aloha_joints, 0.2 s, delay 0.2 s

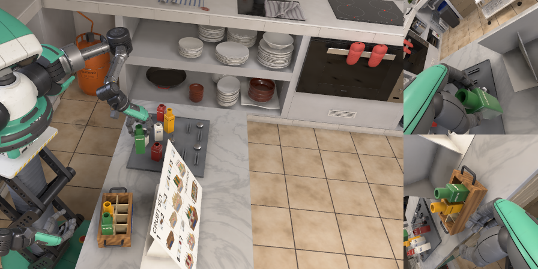R joints -50 66 23 126 120 -38 53, 323 -194 139, -2 100 -7, 68 -4 -74, 30, tips 15 24 125, 21 70 125, 4 69 125, -12 70 122, -28 72 109. L joints 109 57 -101 133 63 -96 104, 411 185 247, 0 1 -100, -86 -50 -1, 32, tips 14 -22 124, 24 -69 125, 6 -69 125, -10 -43 56, -22 -42 51. Torso joints 349. Base. Camera 917 -818 1232, -19 73 -66, 94 32 9
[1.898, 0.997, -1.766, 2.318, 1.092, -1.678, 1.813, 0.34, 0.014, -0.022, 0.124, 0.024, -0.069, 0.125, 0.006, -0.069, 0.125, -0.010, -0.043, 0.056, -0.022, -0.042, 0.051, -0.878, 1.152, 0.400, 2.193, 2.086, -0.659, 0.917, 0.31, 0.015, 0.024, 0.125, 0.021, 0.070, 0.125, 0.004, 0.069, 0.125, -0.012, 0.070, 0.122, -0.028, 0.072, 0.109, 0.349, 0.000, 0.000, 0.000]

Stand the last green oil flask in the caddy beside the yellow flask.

[1.836, 0.611, -1.725, 2.181, 1.138, -1.741, 2.014, 0.18, 0.017, -0.048, 0.116, 0.022, -0.055, 0.122, 0.006, -0.059, 0.122, -0.010, -0.043, 0.055, -0.021, -0.041, 0.051, -0.871, 1.153, 0.384, 2.186, 2.090, -0.656, 0.907, 0.32, 0.015, 0.024, 0.124, 0.021, 0.070, 0.125, 0.004, 0.069, 0.125, -0.012, 0.070, 0.122, -0.028, 0.071, 0.109, 0.352, 0.000, 0.000, 0.000]
